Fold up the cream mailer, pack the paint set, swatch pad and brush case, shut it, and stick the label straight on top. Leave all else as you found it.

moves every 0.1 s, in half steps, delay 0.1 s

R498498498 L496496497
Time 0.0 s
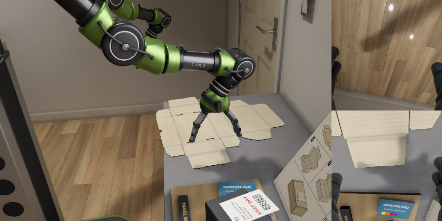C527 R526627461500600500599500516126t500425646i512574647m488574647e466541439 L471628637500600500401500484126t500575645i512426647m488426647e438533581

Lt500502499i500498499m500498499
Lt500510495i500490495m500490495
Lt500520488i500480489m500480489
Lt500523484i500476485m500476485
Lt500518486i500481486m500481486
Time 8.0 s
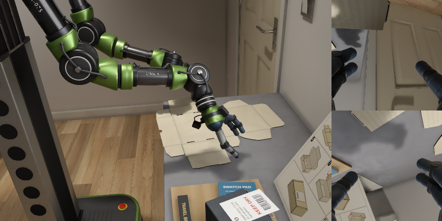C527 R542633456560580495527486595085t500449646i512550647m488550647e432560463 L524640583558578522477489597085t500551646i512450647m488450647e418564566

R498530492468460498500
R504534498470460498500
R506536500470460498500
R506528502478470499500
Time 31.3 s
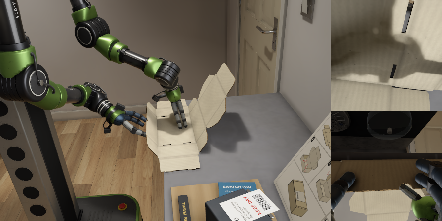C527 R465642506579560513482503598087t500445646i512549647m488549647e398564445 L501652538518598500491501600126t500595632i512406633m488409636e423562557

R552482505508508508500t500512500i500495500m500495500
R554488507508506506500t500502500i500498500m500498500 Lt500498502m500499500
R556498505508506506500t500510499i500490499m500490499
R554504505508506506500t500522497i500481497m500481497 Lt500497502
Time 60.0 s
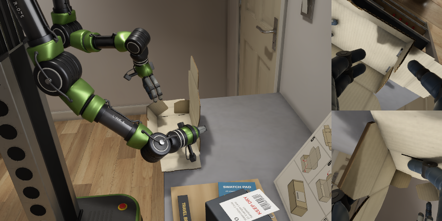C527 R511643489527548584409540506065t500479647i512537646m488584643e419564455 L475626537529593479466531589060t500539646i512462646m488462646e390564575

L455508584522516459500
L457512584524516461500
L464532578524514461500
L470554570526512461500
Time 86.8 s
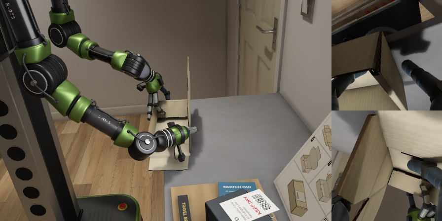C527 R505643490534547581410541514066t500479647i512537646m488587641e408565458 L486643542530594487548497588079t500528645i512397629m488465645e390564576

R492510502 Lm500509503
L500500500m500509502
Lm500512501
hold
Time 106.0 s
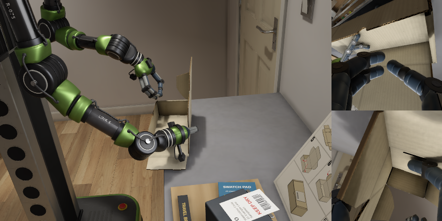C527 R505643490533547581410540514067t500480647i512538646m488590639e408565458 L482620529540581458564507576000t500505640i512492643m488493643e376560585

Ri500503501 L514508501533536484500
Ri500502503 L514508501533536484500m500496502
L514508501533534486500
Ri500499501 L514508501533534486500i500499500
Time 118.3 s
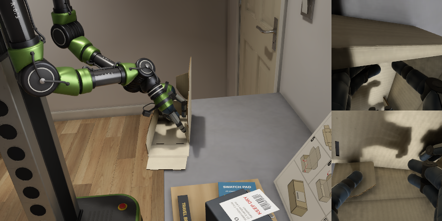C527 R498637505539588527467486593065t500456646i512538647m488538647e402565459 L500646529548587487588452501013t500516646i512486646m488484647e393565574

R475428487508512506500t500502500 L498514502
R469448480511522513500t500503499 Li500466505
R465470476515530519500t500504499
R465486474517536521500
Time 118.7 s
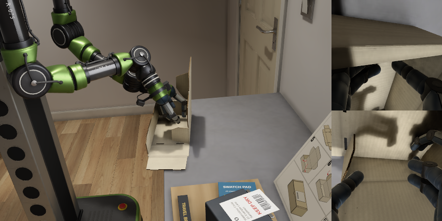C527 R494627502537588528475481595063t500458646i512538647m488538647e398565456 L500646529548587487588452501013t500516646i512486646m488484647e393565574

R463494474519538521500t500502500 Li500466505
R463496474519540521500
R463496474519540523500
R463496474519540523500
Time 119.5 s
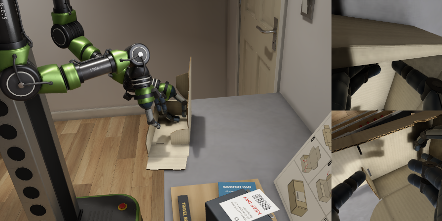C527 R481625494529590533523460589060t500461645i512538647m488538647e392565454 L500646529548587487588452501014t500516646i512485646m488484647e393565574

R463496474519540521500
R463498474519540521500
R463496474519538521500
R463498474519538523500
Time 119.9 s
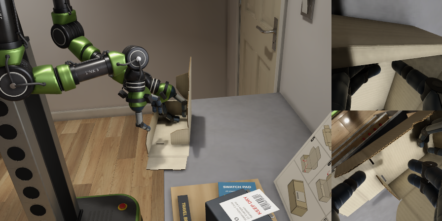C527 R476625490526590536544456578060t500461645i512538647m488538647e389564454 L500646529548587487588452501014t500516646i512485646m488484647e393565574

R465498474519536521500 Li500466505
R477498483513526517500
R487498489
R496500498502506504500
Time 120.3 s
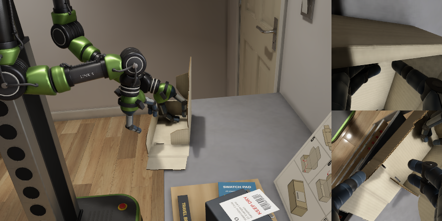C527 R470624486523589540564455562060t500461645i512538647m488538647e385563455 L500646529548587487588452501014t500516646i512485646m488484647e393565574

hold
hold
hold
R506526498
R510552497500498500500
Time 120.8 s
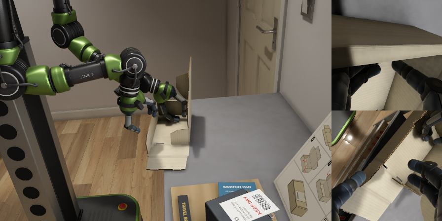C527 R469624486523589540566455561060t500461645i512538647m488538647e385563455 L500646529548587487588452501014t500516646i512485646m488484647e393565574

R512574497
R510578499500496498500
R518558497496486494500
R528530498493474488500
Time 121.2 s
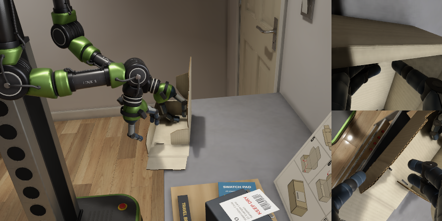C527 R471634486523589540565455561060t500461645i512538647m488538647e387564455 L500646529548587487588452501014t500516646i512485646m488484647e393565574

R542510500491464483500
R548502509489460481500
R555500523491462483500
R556500539491466487500
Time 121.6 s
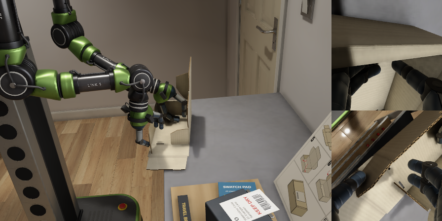C527 R476638485523588541551454573060t500461645i512538647m488538647e390564456 L500646529548587487588452501014t500516646i512485646m488484647e393565574

R551500555490480495500
R540500568490492503500
R522500575489506511500
R504502576489516517500
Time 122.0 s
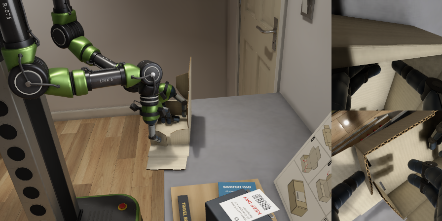C527 R484638493521590539538456582061t500460645i512538647m488538647e399565458 L500646529548587487588452501014t500516646i512485646m488484647e393565574

R488502565489520519500t500502500
R481504553491518518500
R484502533493512514500 L496514500
R489502517t500502500
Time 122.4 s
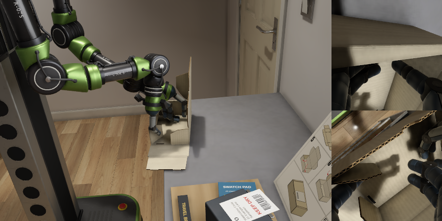C527 R484638504516594531549465580061t500460645i512538647m488538647e408565462 L500646529548587487588452501014t500516646i512485646m488484647e393565574

Rt500502500
R498496500
R502472496 Li500466505
R502446492500500498500
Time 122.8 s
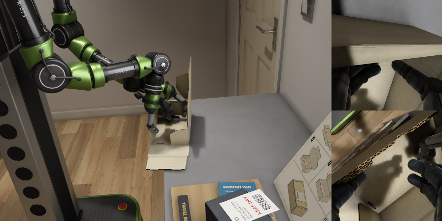C527 R482638506513595530552468579059t500462645i512538647m488538647e410565463 L500646529548587487588452501014t500516646i512485646m488484647e393565574

R497428480498498492500 L496514502
R486430467495496486500
R469452448487492477500t500499500
R454478431480488471500
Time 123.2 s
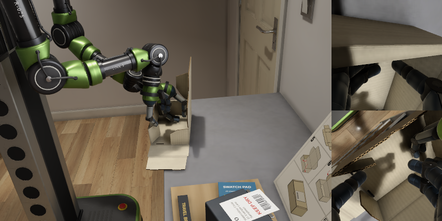C527 R482629503516594529550467580059t500462645i512538647m488538647e406565461 L500646529548587487588452501014t500516646i512485646m488484647e393565574

R442496421476486467500
R440504419474484462500t500499500
R440506419474484462500
R440508421476484461500
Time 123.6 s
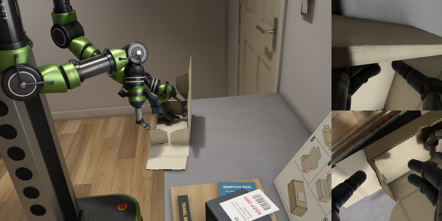C527 R474626492530593520539469587060t500461645i512538647m488538647e390564452 L500646529548587487588452501014t500516646i512485646m488484647e393565574

R440508419476484461500
R442510421476484461500
R454530425474486462500
R466554432472488462500
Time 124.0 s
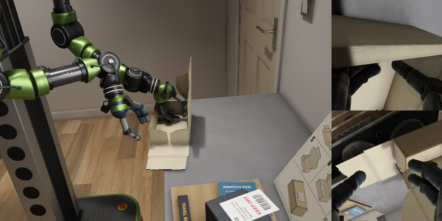C527 R465627478549587511524475594060t500461645i512538647m488538647e375559438 L500646529548587487588452501014t500516646i512485646m488484647e393565574

R476574437472490462500
R481582439470492462500
R481584439470492462500
R483584439470492462500
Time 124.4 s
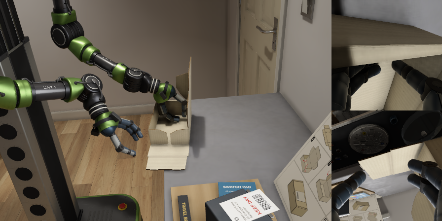C527 R460637467565576501514486598060t500461645i512538647m488538647e372555428 L500646529548587487588452501014t500516646i512485646m488484647e393565574

R483586439472492462500
R489586441474492466500
R499582450481494475500
R508572460
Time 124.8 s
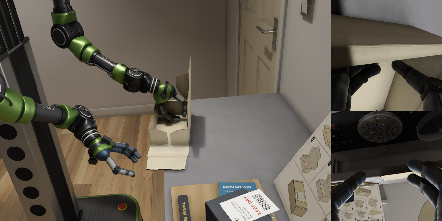C527 R458650457580560493508500600060t500461645i512538647m488538647e381557427 L500646529548587487588452501014t500516646i512485646m488484647e393565574

R509550474
hold
R502510496
hold
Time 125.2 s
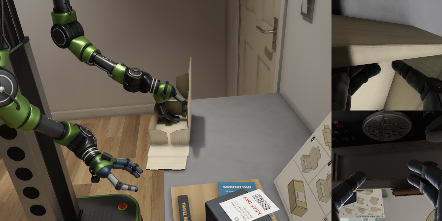C527 R459660452583555492507504600060t500461645i512538647m488538647e383560434 L500646529548587487588452501014t500516646i512485646m488484647e393565574

hold
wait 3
R504502500
hold
hold
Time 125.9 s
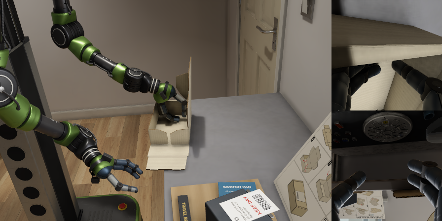C527 R459660452583555492507504600060t500461645i512538647m488538647e383560435 L500646529548587487588452501014t500516646i512485646m488484647e393565574

hold
hold
R524500501t500505500i500495500m500495500
R544500498500502498500
R554498497t500505500i500495500m500495500
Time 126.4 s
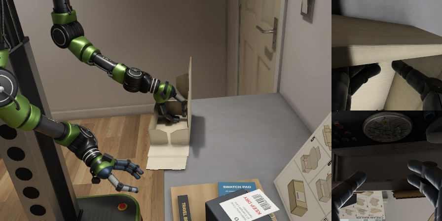C527 R460660452583555492507504600058t500462645i512537647m488537647e382560436 L500646529548587487588452501014t500516646i512485646m488484647e393565574

R546496495t500503500
R528480496t500513497i500490498m500490498
R516460497500498498500t500505499i500496499m500496499
R506442498502496498500t500498500i500500501m500501500
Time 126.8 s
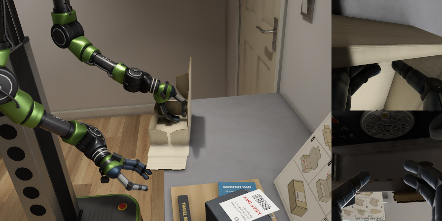C527 R468659451584554491508504600044t500470645i512531646m488530646e380561443 L500646529548587487588452501014t500516646i512485646m488484647e393565574

R504432500504492496500i500503501
R506424508510486499500t500496501
R507422514516480501500i500501500
R511424523522474505500
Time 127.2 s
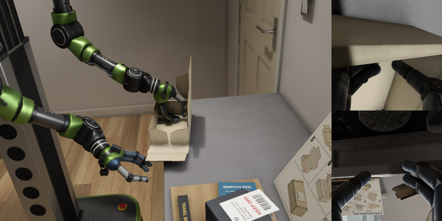C527 R468650451584554496504502600045t500468645i512530647m488531646e371558440 L500646529548587487588452501014t500516646i512485646m488484647e393565574

R512432529527470512500
R514444533529470518500
R514456535531472522500 L496516502
R516464533531474524500
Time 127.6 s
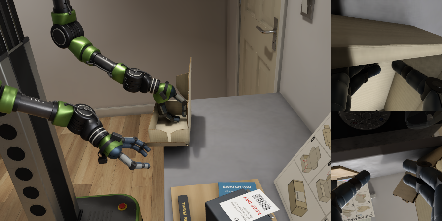C527 R470640455581557513492490599046t500468645i512531647m488531646e357553447 L500646529548587487588452501014t500516646i512485646m488484647e393565574

R516470533531476526500
R518472531530478528500
R518476533528478530500m500501501
R516482531526478534500
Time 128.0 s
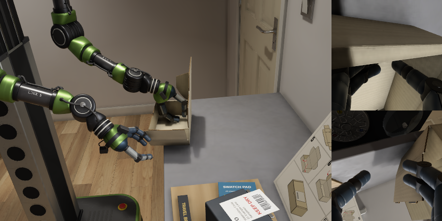C527 R471634461568565535481469593046t500468645i512531647m488531646e354552460 L500646529548587487587452501014t500516646i512485646m488484647e393565574

R514488529524478537500
R514494529524480539500
R512496533526480540500
R514498539530480538500
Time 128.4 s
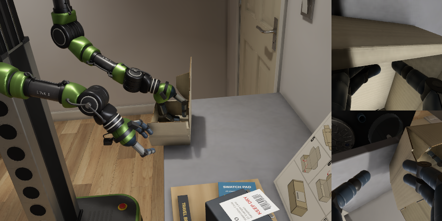C527 R473631465551570551478453586046t500468645i512531647m488531647e361556465 L500646529548587487588452501014t500516646i512485646m488484647e393565574

R516498543534482532500m500501499
R521500545539486524500
R529500546539490518500
R546498543535494518500m500501500
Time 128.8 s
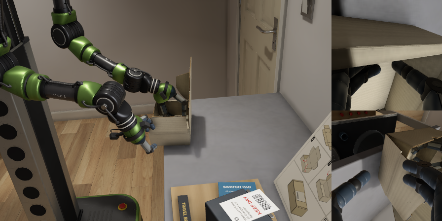C527 R475631472533567567481435574046t500468645i512531647m488531647e373560465 L500646529548587487588452501014t500516646i512485646m488484647e393565574

R558496539525494517500
R548496529515496513500
Ri500501500
Rm500499500
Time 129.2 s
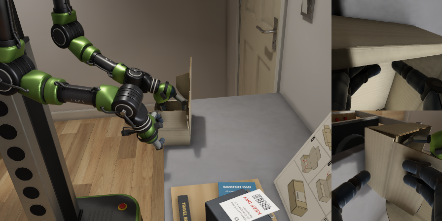C527 R483630479525557578484423562046t500468645i512530646m488531646e385563462 L500646529548587487588452501014t500516646i512485646m488484647e393565574

hold
Ri500502500 L496514502
hold
hold
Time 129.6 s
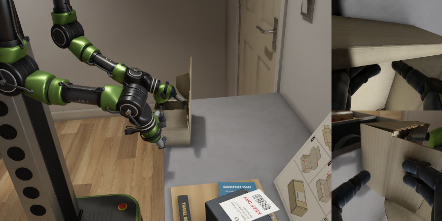C527 R484630479524557579485422561046t500468645i512530646m488531646e386564462 L501646529548587487588452501014t500516646i512485646m488484647e393565574

hold
R503504516498498504500i500503501
R504506532496498506500
R499512546490500507500
R493516548480504507500
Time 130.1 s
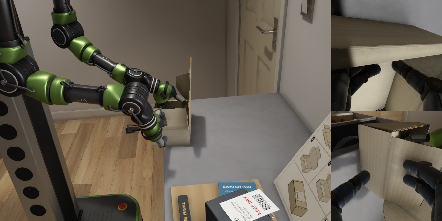C527 R484631482522558578486422561046t500468645i512531646m488531646e387564461 L501646529548587487588452501014t500516646i512485646m488484647e393565574

R492518544469506508500
R492516538460508508500
R496512530456510508500i500503501
R501508522452512507500
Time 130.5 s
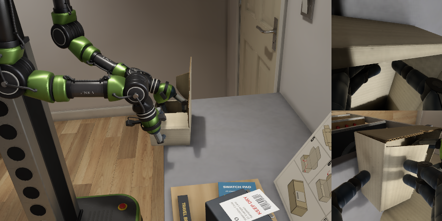C527 R483633488522571567492433574047t500468645i512532647m488531646e386564458 L500646529548587487588452501014t500516646i512485646m488484647e393565574

R505506516452512505500
R507506514452510505500
R505508512452510505500i500499500 Li500467505
R505512512452510505500i500498500
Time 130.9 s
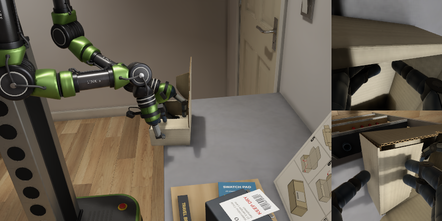C527 R483635490522585547498452588048t500468645i512534647m488530646e389564455 L500646529548587487588452501014t500516646i512485646m488484647e393565574

R503518512452510503500
R505526510452510501500i500497500
R504536502460508498500
R506542494468506496500i500497500
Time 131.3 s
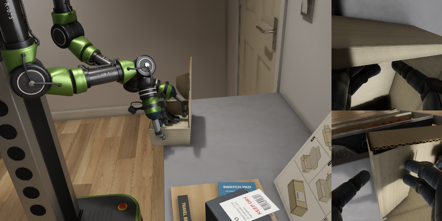C527 R484638492523596519505480598047t500468645i512533647m488530646e398565456 L500646529548587487588452501014t500516646i512485646m488484647e393565574

R509544482480504497500i500497500
R513540475i500497500
R511528479i500497500
R507516484498502500500i500496500
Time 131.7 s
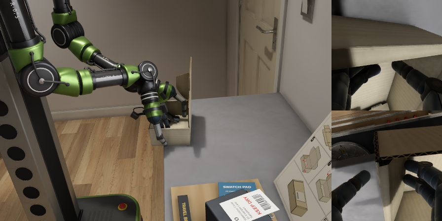C527 R486644489525597507507491599047t500468645i512532647m488530646e402565459 L500646529548587487588452501014t500516646i512485646m488484647e393565574

hold
R502502498
Ri500497499
hold
R502500500498500500500t500505500i500498499m500495500
R502498502496500500500i500499500
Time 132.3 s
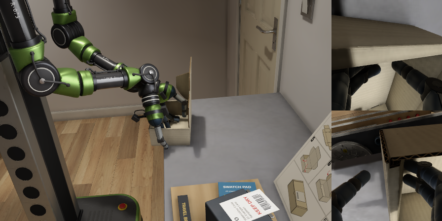C527 R486646488525597507507491599046t500468645i512531647m488531646e403565459 L500646529548587487588452501014t500516646i512485646m488484647e393565574

R504498504t500505500i500499500m500500501
R504498506494500500500t500505500i500500501m500501500
R504496504t500505500i500499500
R502494500t500505500i500499500
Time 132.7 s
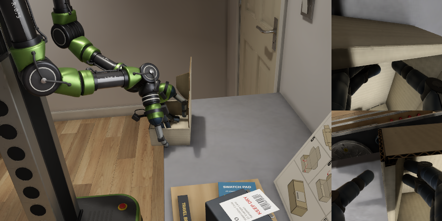C527 R486645488525597505507493599041t500473645i512532647m488529647e404565460 L500646529548587487588452501014t500516646i512485646m488484647e393565574

R502492498t500505500
R500490496t500505500
R500490496t500505500i500499500
R500490494t500505500
